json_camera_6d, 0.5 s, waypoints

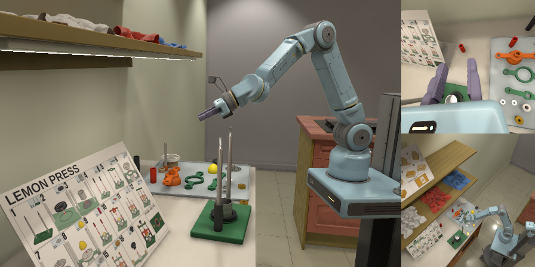R 5 -60 1059, -89 45 7, -4 -22 97, 34. Base. Camera 495, 1 -98 -22
{"arm": {"position": [0.005, -0.060, 1.059], "rotation": [-0.457, -0.864, -0.212, -0.035, -0.221, 0.975], "gripper": 0.034}, "base": [0.000, 0.000, 0.000]}

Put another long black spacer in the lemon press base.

{"arm": {"position": [-0.093, -0.003, 1.224], "rotation": [-0.427, -0.896, -0.119, 0.173, -0.211, 0.962], "gripper": 0.034}, "base": [0.000, 0.000, 0.000]}
